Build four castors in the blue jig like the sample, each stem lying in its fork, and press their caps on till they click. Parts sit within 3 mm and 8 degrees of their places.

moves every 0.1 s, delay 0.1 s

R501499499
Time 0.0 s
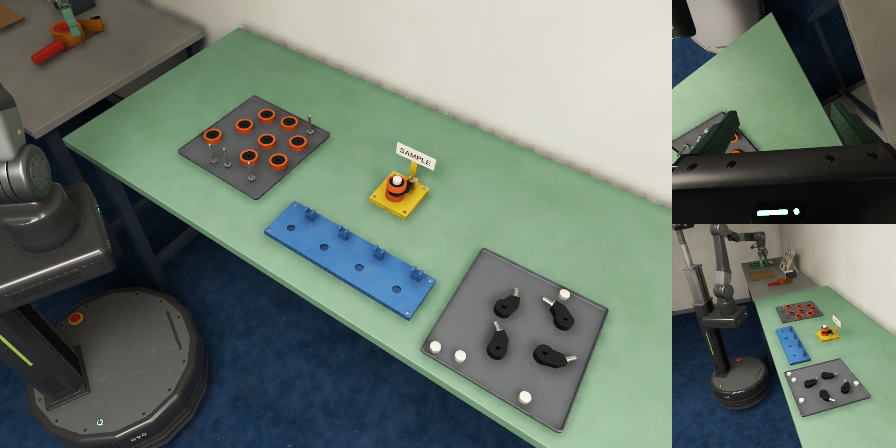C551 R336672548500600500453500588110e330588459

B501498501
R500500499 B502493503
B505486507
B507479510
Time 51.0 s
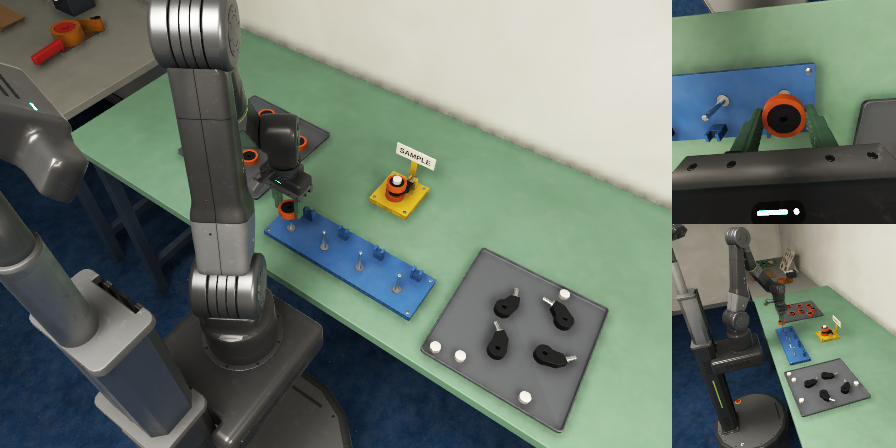C551 R476729443500600500418500557048e458590401

R500519499
R501524500
R500525500
R500520499
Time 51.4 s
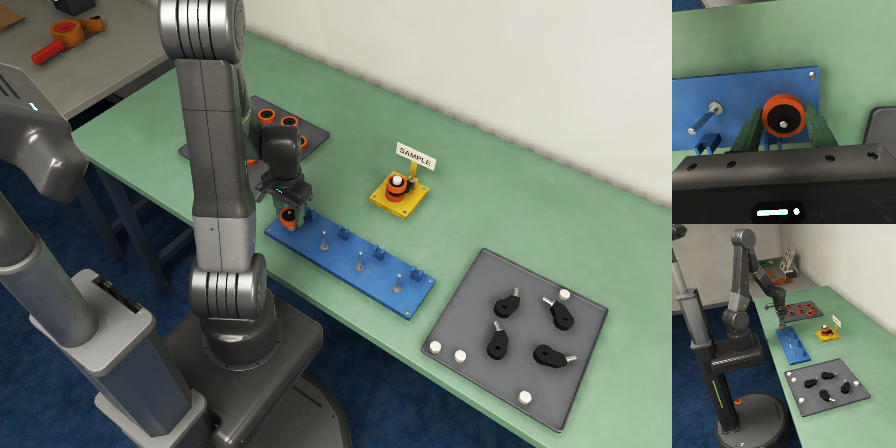C551 R476738443500600500418500557048e458595414

R500513499
R500506499
hold
hold
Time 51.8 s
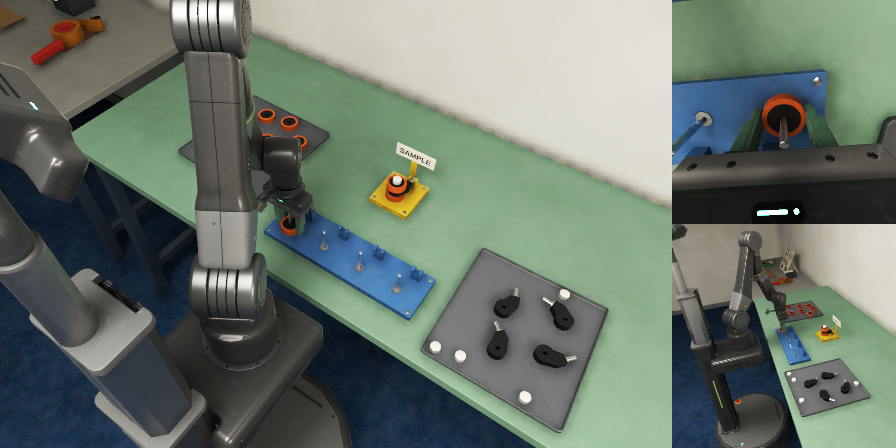C551 R476743443500600500418500557048e459597419

R500500499500500500518
hold
hold
hold
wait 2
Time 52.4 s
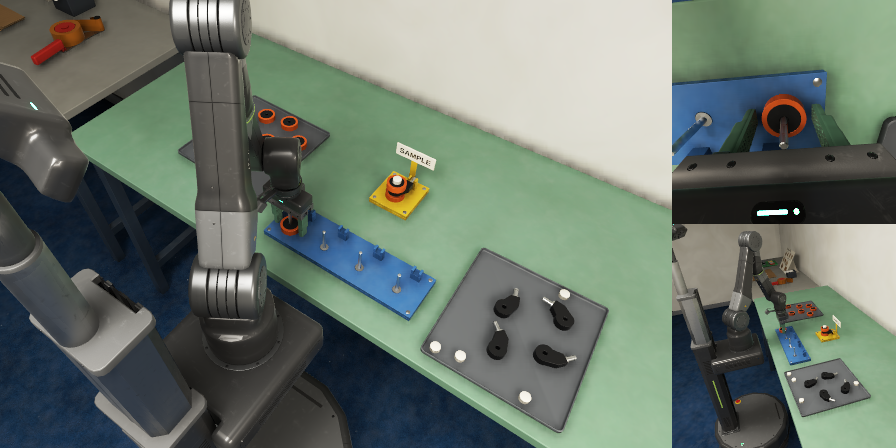C551 R476743443500600500418500557066e459597419

hold
hold
R501491500
R501480500
R500467499
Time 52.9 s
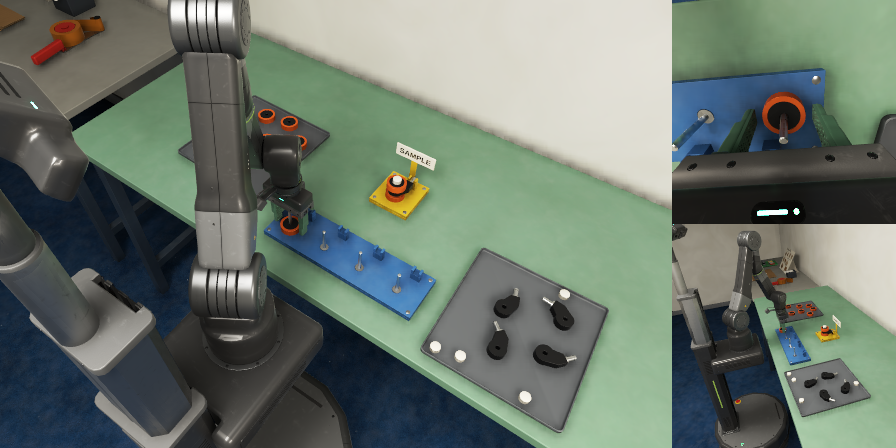C551 R476741443500600500418500557066e459596417

R498460501
R491466516
R483478532500500500503
R478492543
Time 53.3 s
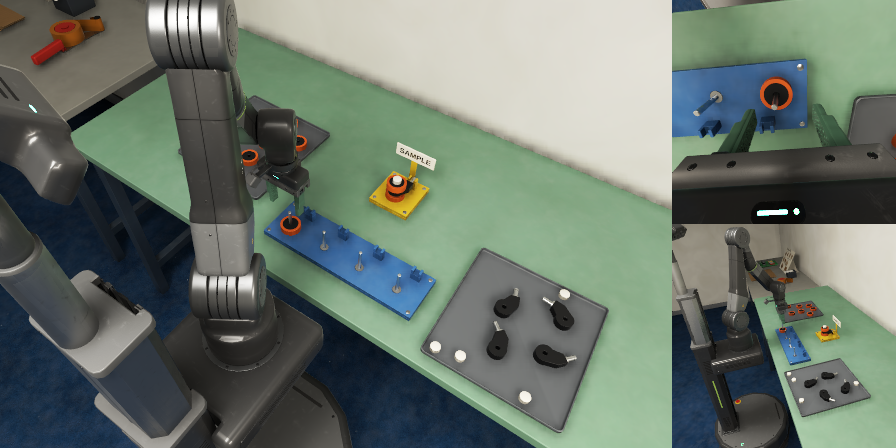C551 R472725450500600500418500557066e456590401

R476502547
R476507548
R476507547
R476507546
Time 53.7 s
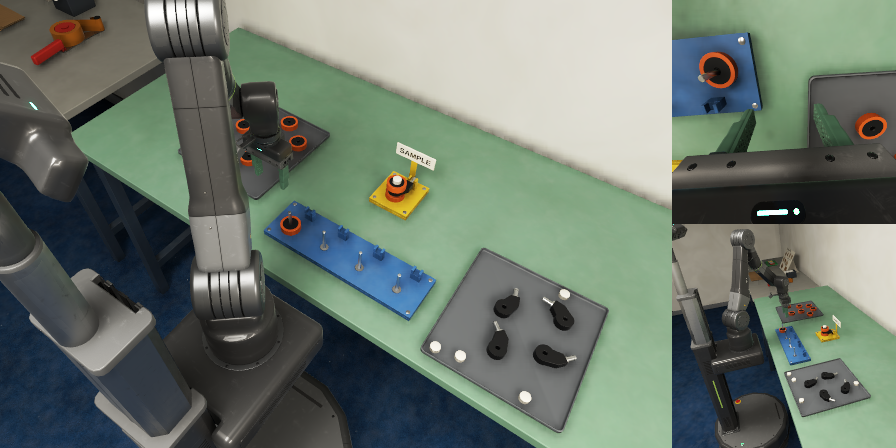C551 R463727468501600500418501557069e453593411

R476508546
R476508546
R477508545
R478509543
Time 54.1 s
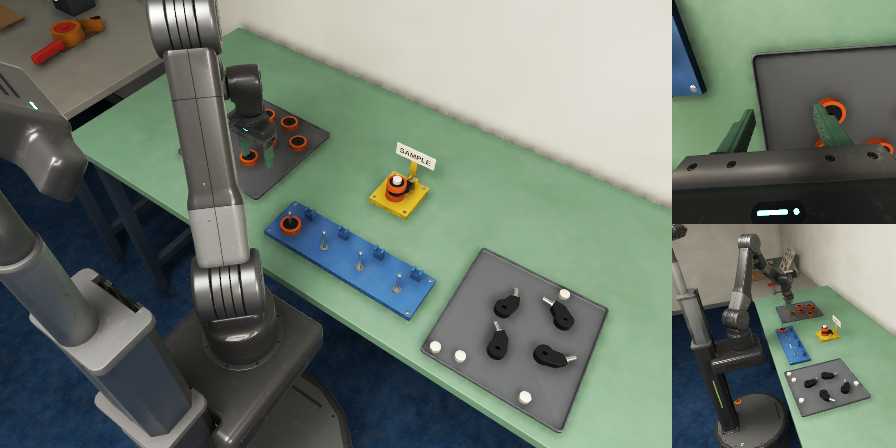C551 R450731491501600499418501557069e445604429

R480510538
R486510526
R493508515
R497504506
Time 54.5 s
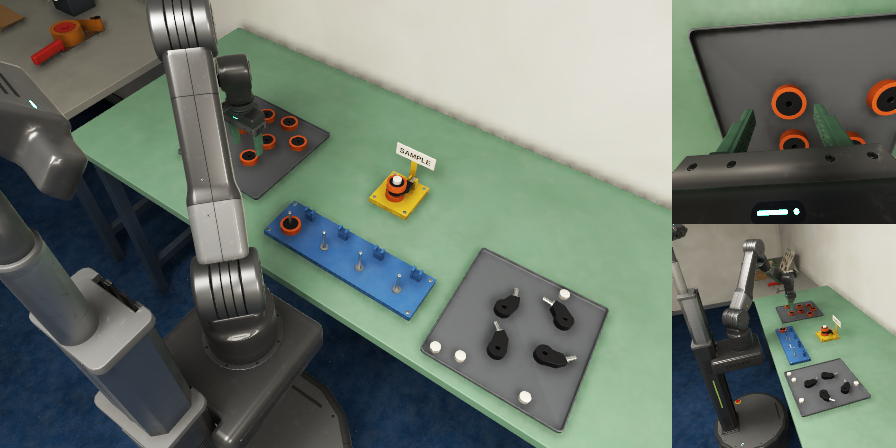C551 R444735504500600500418501557069e441611439

hold
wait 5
R500499498
hold
hold
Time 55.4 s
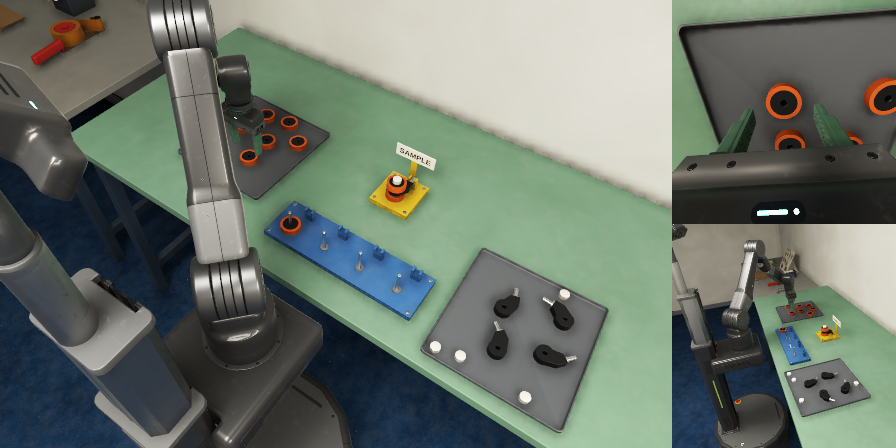C551 R443736505500600500418500557069e441611439

hold
R501505499
R501513499
R500519499
R500519499
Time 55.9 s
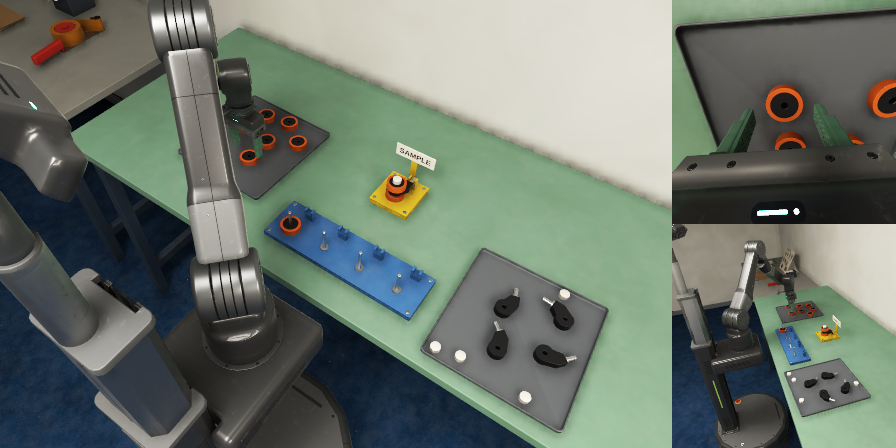C551 R444739505500600500418500557069e441613440

R500515498
R501509498500500500467
R501504498
R500501499
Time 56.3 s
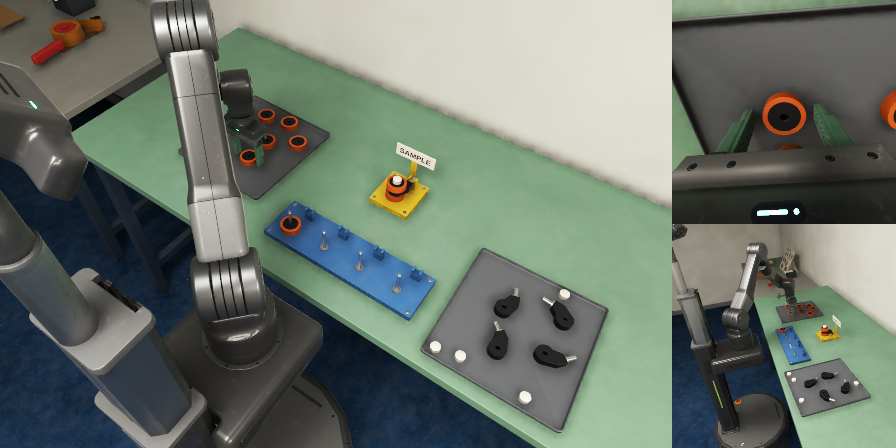C551 R444746504500600500418500557069e440617444

hold
hold
hold
hold
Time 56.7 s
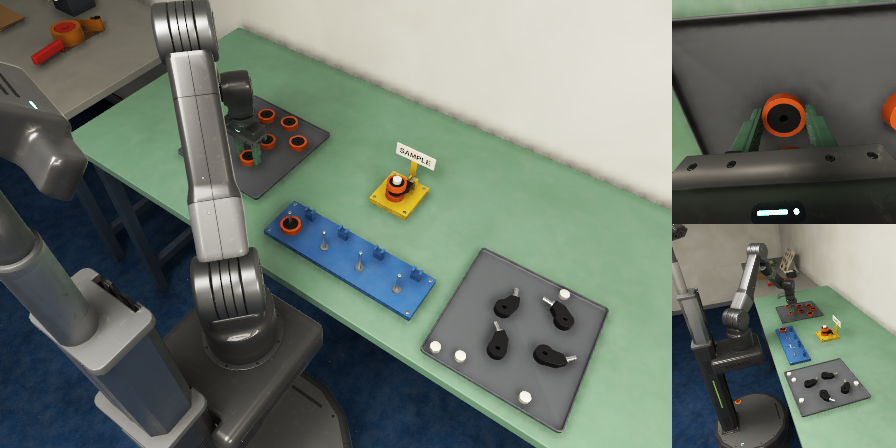C551 R443746504500600500418500557047e440617444

hold
R500490499
R502481497
R509474486
R517473474
R524477464
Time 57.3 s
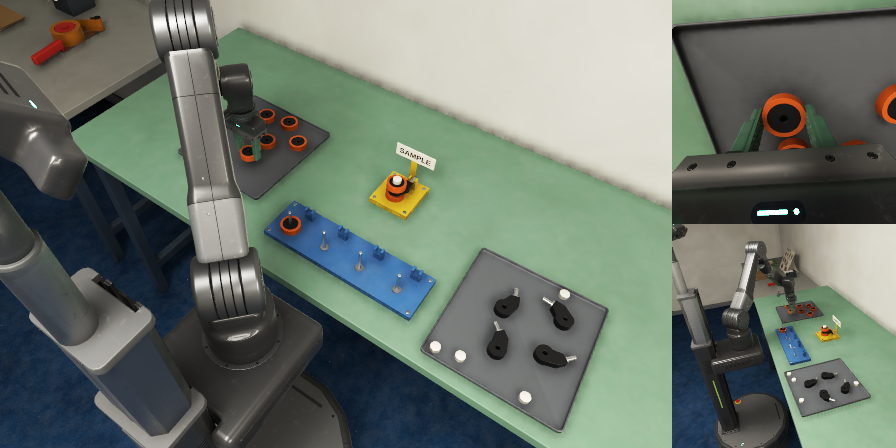C551 R446738501500600500418500557047e443609436

R529484458
R530489455
R531490454
R531490454
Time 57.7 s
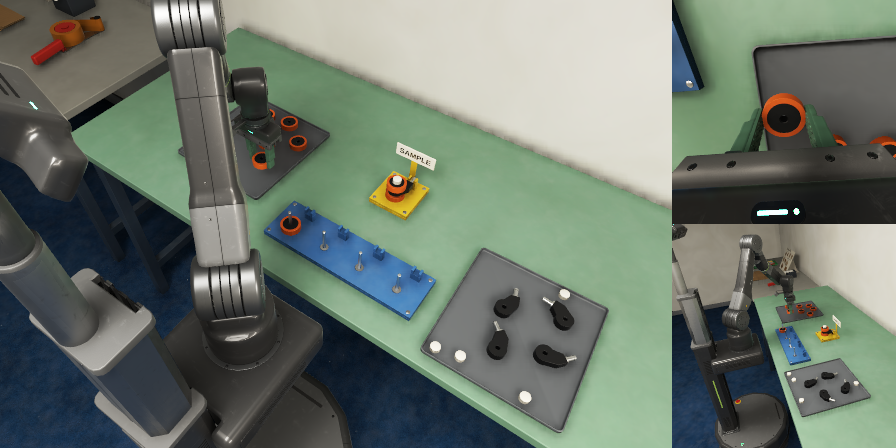C551 R457732485500600500418500557047e449602426

R530491454
R530491455
R531490455
R531491455
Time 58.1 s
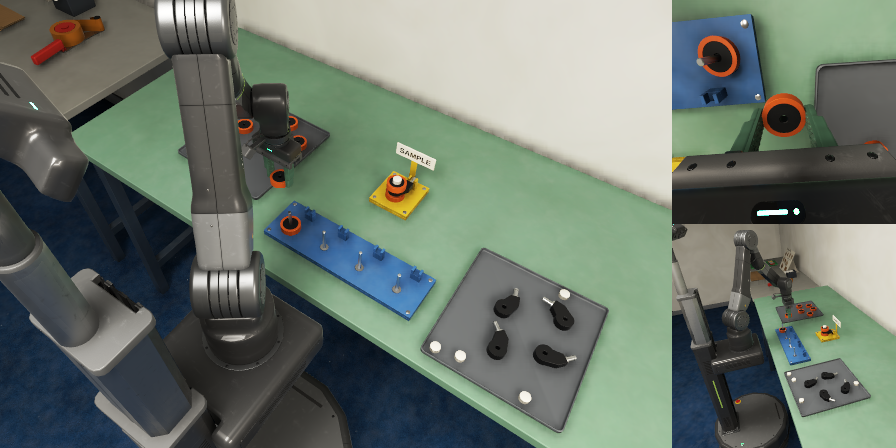C551 R472727463500600500418500557047e457593409

R530491455
R530491455
R531492455
R529495457
